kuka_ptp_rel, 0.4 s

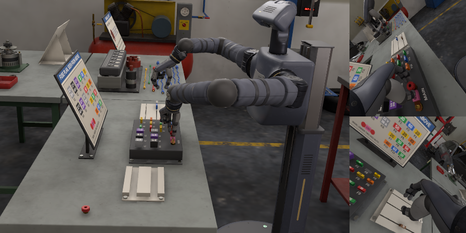R joints 95 78 -86 126 -113 74 -125, 480 -319 984, 0 0 -100, 100 -7 0, 23, tips 14 28 124, 24 66 125, 6 65 125, -10 40 66, -22 39 60. L joints 100 32 -111 107 106 -37 -21, 458 5 887, 0 0 -100, -8 100 0, 27, tips 16 -25 125, 23 -66 125, 7 -67 125, -10 -43 56, -22 -41 51. Torso joints 631. Base. Camera 657 1616 1554, -12 -93 -35, -99 11 5

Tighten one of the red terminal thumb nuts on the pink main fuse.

R: PTP_REL {A1 0.24, A2 -0.17, A3 0.17, A4 0.06, A5 0.19, A6 0.40, A7 0.07}
R: GRIP(22.5)
L: PTP_REL {A1 9.52, A2 -3.01, A3 -10.50, A4 8.28, A5 -30.38, A6 6.24, A7 53.20}
L: GRIP(30.6)
L: SET_thumb({thumb_x -0.4, thumb_y -2.3, thumb_z 0.5})
L: SET_index({index_x -0.5, index_y -0.1, index_z 1.0})
L: SET_ring({ring_x 0.1, ring_y 0.0, ring_z 2.9})
L: SET_little({little_x 0.0, little_y 1.2, little_z 4.4})
SET_torso({t1 -1.6})
